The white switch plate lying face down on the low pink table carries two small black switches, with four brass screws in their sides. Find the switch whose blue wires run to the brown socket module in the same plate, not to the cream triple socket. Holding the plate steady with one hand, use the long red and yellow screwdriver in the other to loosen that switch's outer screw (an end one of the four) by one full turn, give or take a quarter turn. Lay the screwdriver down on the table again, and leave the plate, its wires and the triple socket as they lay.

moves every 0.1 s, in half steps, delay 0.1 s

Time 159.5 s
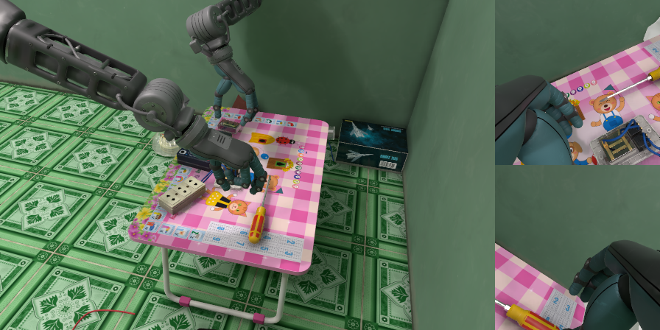C538 R497623393517599502597484482040t515519624i524574625m506575625r490540566e385540408 L490623458480596482403483519050t515486625i521421625m504421625r487420621e504566559

done
